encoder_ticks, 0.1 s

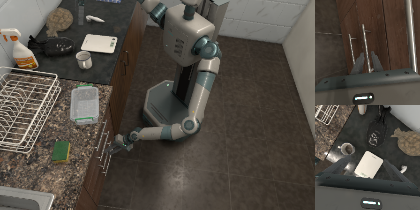R joints 148 51 -123 98 -66 94 -121, 562 -383 656, 20 -7 -98, -34 -94 0, 128. L joints 51 34 -84 75 24 -27 -55, 773 173 40, 67 -30 -68, 49 -50 71, 28. Torso joints 535. Camera 978 792 1424, -41 -43 -80, -78 62 7
3730,2629,651,3166,1303,3122,668,128,2629,2430,1096,2907,2321,1743,1421,28,535

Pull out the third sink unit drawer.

3730,2629,651,3166,1303,3123,669,128,2632,2411,1089,2869,2330,1761,1413,28,535
